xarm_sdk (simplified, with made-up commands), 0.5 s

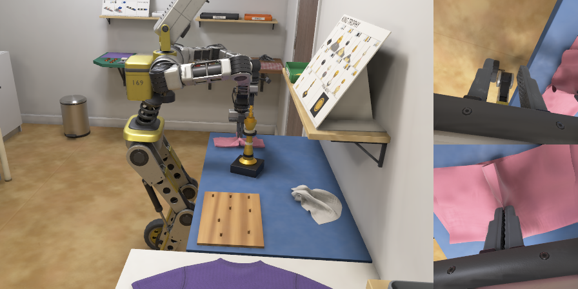R 381 -12 46, -1 0 -100, 100 -1 -1, 2. L 450 185 121, 0 0 -100, -1 -100 0, 33. Base. Camera 204 -1715 751, 4 91 -41, 100 -3 2
right.set_servo_cartesian([381.2, -11.8, 46.3, -179.7, 0.0, 89.3])
right.set_gripper_position(16)
left.set_servo_cartesian([450.4, 185.4, 121.4, 179.8, -0.1, -0.5])
left.set_gripper_position(257)
base.move(0.0, 0.0, 0.0)

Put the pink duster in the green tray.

right.set_servo_cartesian([381.1, -11.7, 15.6, -179.8, 0.0, 89.2])
right.set_gripper_position(0)
left.set_servo_cartesian([450.5, 185.3, 121.6, 179.8, -0.1, -0.5])
